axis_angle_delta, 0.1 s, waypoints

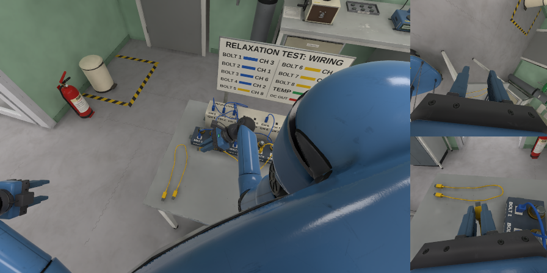R 457 -298 965, 39 65 -65, 85 -52 -2, 15. L 555 265 1124, 40 -32 -86, 67 -54 51, 40. Base. Head -36 57. Camera 86 -40 1751, 44 -32 -84, -58 -81 0

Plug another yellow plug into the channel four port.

right position: 1.2 -2.8 7.5; rotation: -0.87 0.48 -0.07 11.4; gripper: 0.0
left position: 0.1 0.0 0.0
base: 0.0 0.0 0.0
head: 0.1 0.0
